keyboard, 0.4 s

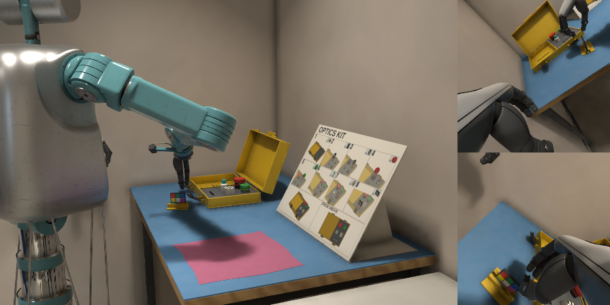R -162 397 1533, 1 100 6, 2 -6 100, 20, tips 15 28 124, 21 64 125, 4 64 125. L -481 357 1678, 0 100 0, -87 0 -49, 56, tips 15 -11 124, 21 -82 125, 4 -82 125. Base. Camera 480, -1 19 98, 100 3 0

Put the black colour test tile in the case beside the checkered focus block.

R> a14 f3 s4 e2 x6 thumb 0 2 0 middle 0 -1 0 L> x1
